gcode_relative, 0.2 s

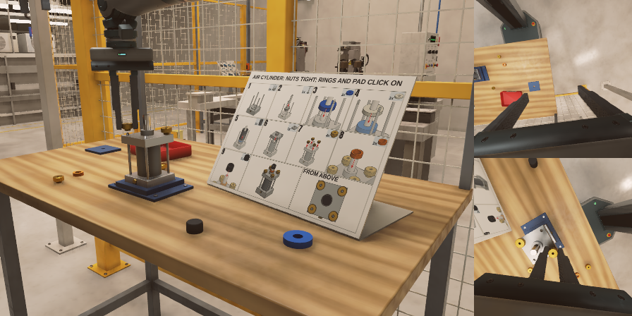R 454 -198 996, 0 0 -100, -79 62 1, 24. L 563 383 1297, 0 0 -100, 0 100 0, 128. Base. Camera -100 -953 1140, 76 60 -24, 62 -78 -1

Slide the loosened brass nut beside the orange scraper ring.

T1 G91 G1 X0.0 Y0.0 Z0.0 A0.0 B0.0 C1.2 S0.0
